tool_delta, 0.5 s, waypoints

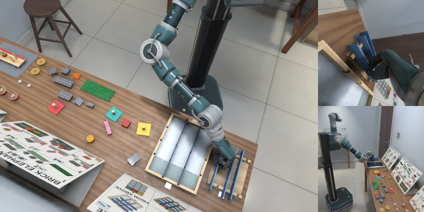R 269 865 193, -20 82 -53, 93 -1 -36, 0, tips 15 38 125, 24 54 126, 7 53 126, -10 41 66, -21 39 59. Base. Camera 901, 3 89 46, 100 -3 0

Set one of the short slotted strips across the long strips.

R477500468500500500499t502520492i498492497m499494496r500500495l501501495 B500500500
